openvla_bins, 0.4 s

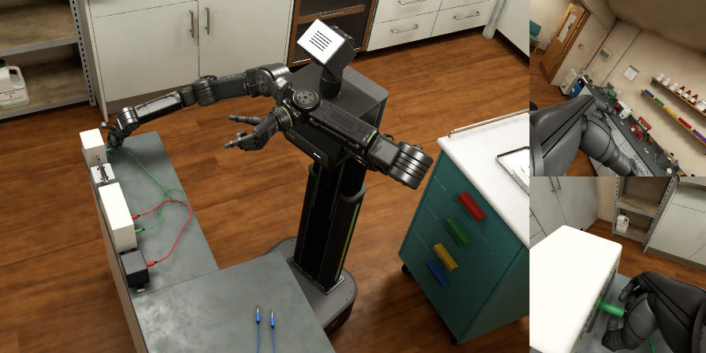R -584 -93 2232, -34 88 33, -36 -44 82, 18, tips 14 18 90, 14 61 91, 6 37 62, -8 34 55, -18 33 50. L -83 -108 1438, -99 2 13, 7 -75 66, 61, tips 13 10 103, 13 -89 104, 5 -38 68, -9 -33 65, -18 -32 66. Base. Camera 1670, 7 -66 -74

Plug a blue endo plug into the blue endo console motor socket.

128 127 127 128 128 128 57 128 128 128 128 128 128 128 128 128 128 128 128 128 128 128 126 133 128 127 130 128 177 128 124 129 128 132 129 128 128 128 128 128 127 128 129 127 128 128 128
